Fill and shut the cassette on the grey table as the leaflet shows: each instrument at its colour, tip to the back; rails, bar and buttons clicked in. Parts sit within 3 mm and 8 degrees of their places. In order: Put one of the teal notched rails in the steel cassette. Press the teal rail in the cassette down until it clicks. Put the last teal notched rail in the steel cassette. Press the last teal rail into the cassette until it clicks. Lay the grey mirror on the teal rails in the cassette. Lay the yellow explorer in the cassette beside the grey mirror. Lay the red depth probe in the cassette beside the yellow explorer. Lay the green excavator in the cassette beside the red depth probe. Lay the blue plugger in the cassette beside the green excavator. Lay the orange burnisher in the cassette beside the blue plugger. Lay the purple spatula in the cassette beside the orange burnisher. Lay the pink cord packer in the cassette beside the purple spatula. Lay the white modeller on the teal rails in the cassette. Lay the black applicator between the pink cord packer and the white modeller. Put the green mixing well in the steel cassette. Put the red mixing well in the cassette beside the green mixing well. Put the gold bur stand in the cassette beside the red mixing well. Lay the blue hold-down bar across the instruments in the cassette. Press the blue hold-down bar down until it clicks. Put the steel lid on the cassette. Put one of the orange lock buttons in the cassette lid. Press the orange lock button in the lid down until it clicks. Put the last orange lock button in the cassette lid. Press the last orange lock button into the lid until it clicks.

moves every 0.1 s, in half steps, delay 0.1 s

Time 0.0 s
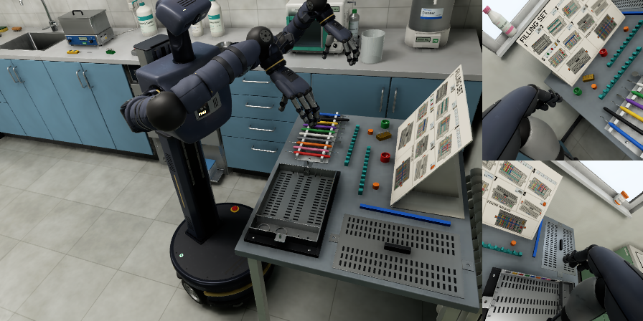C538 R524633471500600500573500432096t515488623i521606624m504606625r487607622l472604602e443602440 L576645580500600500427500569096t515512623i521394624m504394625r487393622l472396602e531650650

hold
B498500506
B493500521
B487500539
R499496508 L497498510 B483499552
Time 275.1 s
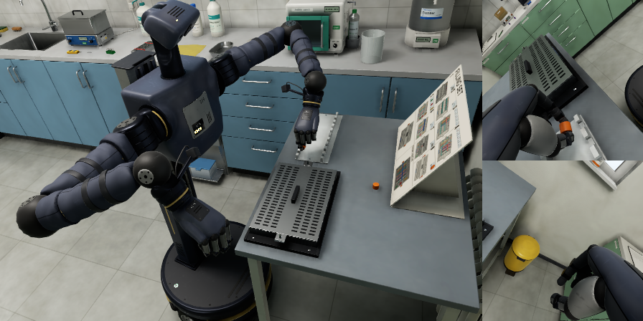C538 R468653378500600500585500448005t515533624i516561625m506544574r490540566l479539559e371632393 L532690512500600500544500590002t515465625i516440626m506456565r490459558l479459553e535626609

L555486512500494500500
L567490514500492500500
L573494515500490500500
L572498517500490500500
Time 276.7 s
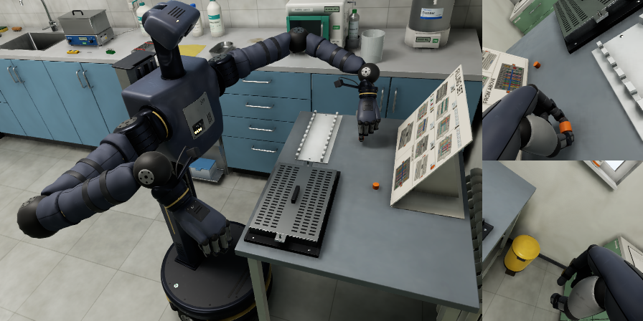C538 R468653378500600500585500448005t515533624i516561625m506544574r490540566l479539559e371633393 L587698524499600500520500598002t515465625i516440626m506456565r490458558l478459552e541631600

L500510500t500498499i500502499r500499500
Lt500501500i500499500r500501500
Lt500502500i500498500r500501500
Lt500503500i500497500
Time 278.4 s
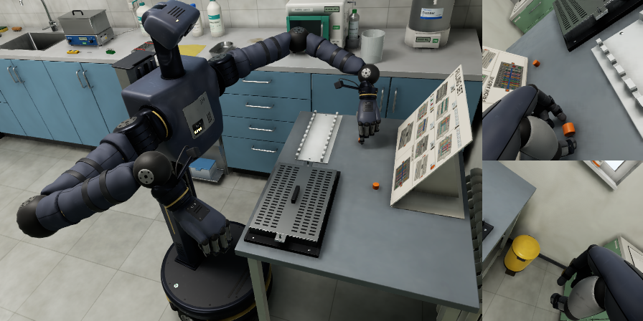C538 R468653378500600500585500448005t515533624i516561625m506544574r490540566l479539559e371632393 L587697524500600500520500598016t515475625i515431626m507457574r490460566l479460559e541629600

L500464500
L500468500
L500476500
L500488500
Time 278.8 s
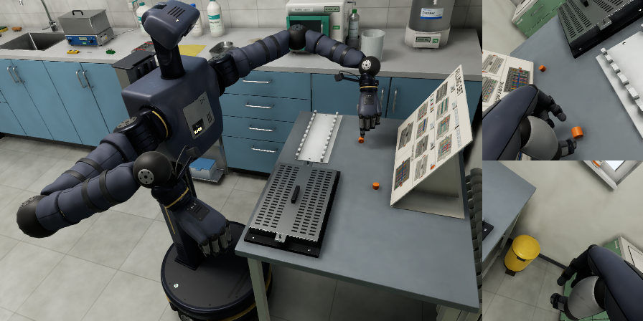C538 R468653378500600500585500448005t515533624i516561625m506544574r490540566l479539559e371632393 L587690524500600500520500598016t515475625i515431626m507457574r490460566l478461560e540627601

hold
hold
hold
L500500500500494502500t500502500i500499500
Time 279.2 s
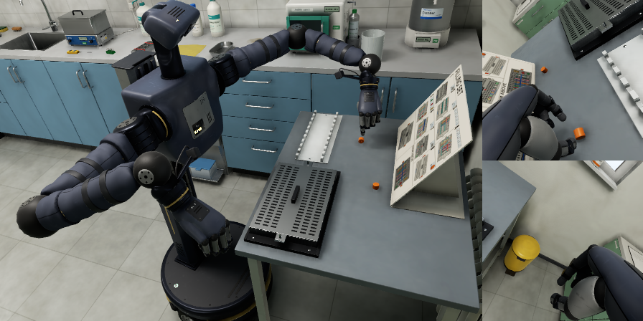C538 R468653378500600500585500448005t515533624i516561625m506544574r490540566l479539559e371632393 L587688524500600500520500598016t515475625i515431626m507457574r490460566l478461560e540627601

L500500500502488502500
L500502500501482504500
L500502500501476506500
L502502500499470508500e492492511
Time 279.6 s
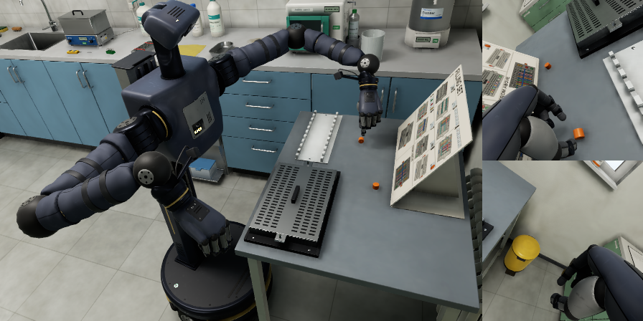C538 R468653378500600500585500448005t515533624i516561625m506544574r490540566l479539559e371632393 L587689524497600500510500600018t515477625i515430626m507457574r490460566l478461560e540627602

L502502502499466508500
L500500502499464508500
L500500500499464510500
L502502500499466510500
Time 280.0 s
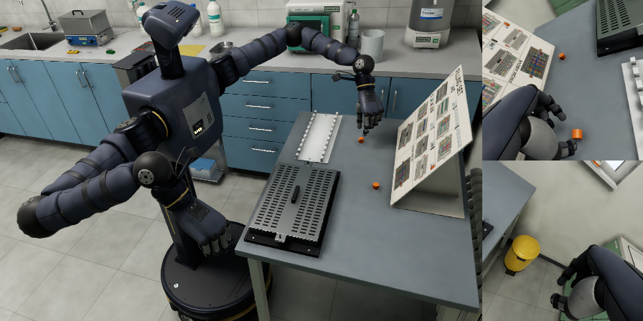C538 R468653378500600500585500448005t515533624i516561625m506544574r490540566l479539559e371632393 L587689524491600498484500599018t515477625i515430626m507457574r490460566l478461560e538626605

L502502500499466508500
L500502502497464508500
L500502502495464507500
L502502502495466507500
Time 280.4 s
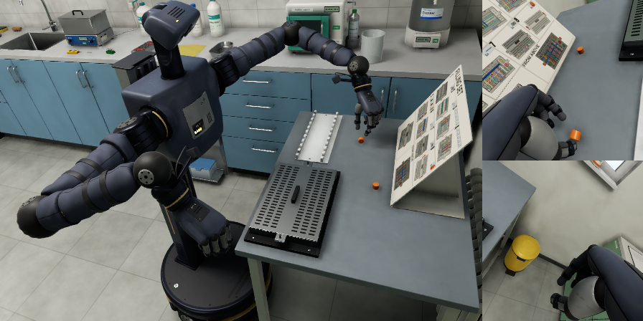C538 R468653378500600500585500448005t515533624i516561625m506544574r490540566l479539559e371632393 L587690524485599493458500591018t515477625i515430626m507457574r490460566l478461560e536626608

L502502502495466507500
L500504502495466507500e490512517
L498502502495466507500
L499502504495464507500
